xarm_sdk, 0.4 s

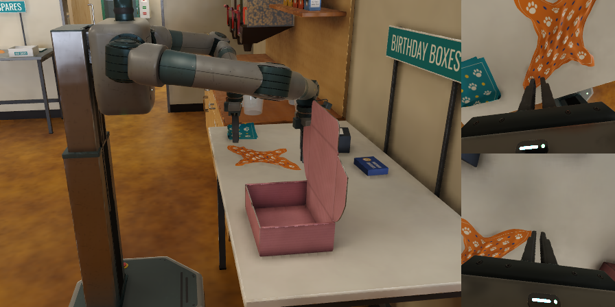R 668 -63 853, 1 0 -100, 9 -100 0, 11. L 441 200 851, 0 0 -100, -18 -98 0, 14. Base. Camera 254 -1580 1474, 9 93 -36, 100 -10 -1
right.set_servo_cartesian([668.1, -63.2, 853.0, 179.8, -0.4, 5.1])
right.set_gripper_position(73)
left.set_servo_cartesian([441.0, 199.6, 850.5, 180.0, 0.0, -10.6])
left.set_gripper_position(91)
base.move(0.0, 0.0, 0.0)

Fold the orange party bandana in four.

right.set_servo_cartesian([628.3, -44.9, 862.5, 180.1, 0.2, 35.8])
right.set_gripper_position(106)
left.set_servo_cartesian([483.7, 172.3, 860.2, 179.9, 0.1, -41.1])
base.move(-0.2, 0.1, 0.0)
